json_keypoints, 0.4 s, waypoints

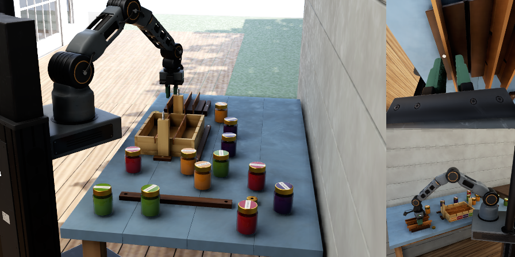R 595 84 865, 0 0 -100, 59 -81 0, 20. Base. Camera -872 -1470 1492, 67 65 -34, 70 -72 1
{"arm": {"points": [595.4, 84.0, 984.6, 583.5, 99.8, 864.6, 606.8, 67.8, 864.6]}, "base": [0.0, 0.0, 0.000]}

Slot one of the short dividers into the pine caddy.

{"arm": {"points": [595.2, 84.1, 965.8, 589.5, 91.9, 845.8, 601.3, 75.7, 845.8]}}
